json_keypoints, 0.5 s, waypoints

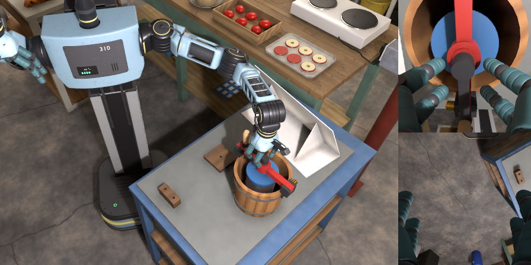R 372 -174 593, 0 0 -100, 0 100 0, 112, tips 19 -66 131, 19 66 131, -19 66 131, -19 -66 131. L 520 487 257, -4 2 -100, 47 -88 -4, 41, tips 19 28 130, 19 -29 131, -19 -28 131, -19 27 131. Base. Camera 1142 152 1199, -62 13 -77, 20 98 0
{"right": {"points": [372.1, -174.3, 712.8, 371.9, -240.0, 592.8, 372.0, -108.3, 592.9], "thumb": [18.6, -65.8, 131.2], "index": [18.6, 65.7, 131.2], "middle": [-18.6, 65.7, 131.2], "ring": [-18.6, -65.7, 131.2]}, "left": {"points": [524.0, 484.7, 376.6, 534.2, 460.4, 255.6, 505.4, 514.5, 257.8], "thumb": [19.2, 28.2, 130.4], "index": [18.6, -29.4, 130.6], "middle": [-18.6, -28.0, 130.5], "ring": [-18.6, 27.4, 130.5]}, "base": [0.0, 0.0, 0.000]}

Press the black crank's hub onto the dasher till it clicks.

{"right": {"points": [371.8, -174.5, 712.7, 371.8, -240.1, 592.5, 371.8, -108.4, 592.8]}, "left": {"points": [522.7, 483.2, 422.2, 532.5, 459.8, 301.2, 504.6, 512.4, 303.4], "thumb": [18.2, 28.1, 130.7], "index": [18.6, -28.6, 130.6], "middle": [-18.6, -29.1, 130.3], "ring": [-18.6, 27.5, 131.4]}, "base": [-0.1, 0.0, 0.000]}
